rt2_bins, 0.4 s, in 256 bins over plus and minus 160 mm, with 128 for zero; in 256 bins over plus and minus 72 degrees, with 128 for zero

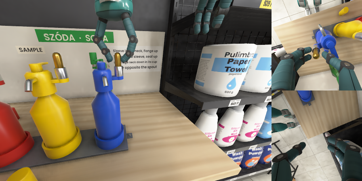R 497 -194 366, 0 1 -100, 98 -18 0, 59, tips 0 -39 145, 12 38 147, -12 37 147. L 488 49 288, -1 0 -100, 15 99 0, 27, tips 0 22 145, 12 -21 146, -12 -22 146. Base. Camera 201 -1 301, 93 -1 -37, -1 -100 0

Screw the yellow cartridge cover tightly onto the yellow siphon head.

0 128 128 128 128 128 128 134 128 128 128 128 128 128 128 128 128 128 128 144 128 128 128 201 128 128 128 128 128 128 128 128 128 128 128 128
